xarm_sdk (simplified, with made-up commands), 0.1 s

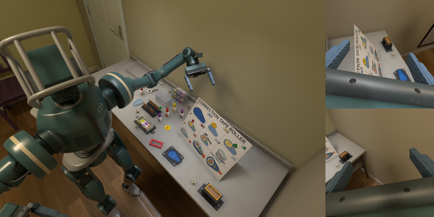R 397 -308 553, 83 38 -40, 49 -85 22, 110. L 374 507 424, 74 -56 -38, -64 -76 -12, 110. Base. Camera 617 -203 1020, -39 56 -73, 82 57 0
right.set_servo_cartesian([397.3, -308.4, 553.5, 151.8, -62.9, 55.3])
right.set_gripper_position(850)
left.set_servo_cartesian([373.9, 507.1, 424.1, -162.0, -66.3, -56.7])
left.set_gripper_position(850)
base.move(0.0, 0.0, 0.0)

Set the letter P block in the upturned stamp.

right.set_servo_cartesian([397.7, -308.4, 553.3, 151.9, -62.9, 55.3])
left.set_servo_cartesian([373.3, 506.6, 422.0, -160.9, -66.0, -58.3])
